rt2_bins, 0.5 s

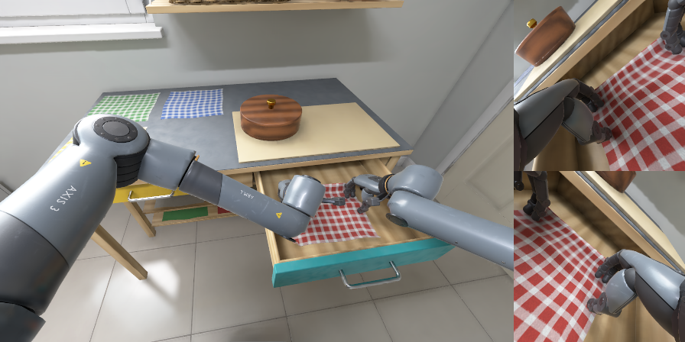R 530 -313 682, 0 0 -100, 98 21 0, 43, tips 17 17 123, 26 77 124, 6 77 124, -13 40 67. L 513 -109 683, 1 -1 -100, -100 -9 -1, 44, tips 16 -17 124, 26 -77 125, 6 -77 125, -13 -40 66. Base. Head 0 45. Camera 130 0 1220, 71 0 -71, 0 -100 0

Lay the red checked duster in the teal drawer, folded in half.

0 127 128 128 128 128 128 166 128 131 128 128 124 128 128 124 128 128 128 128 128 127 128 128 129 128 164 128 124 128 127 132 128 128 132 128 128 128 128 128 128 128 128 128
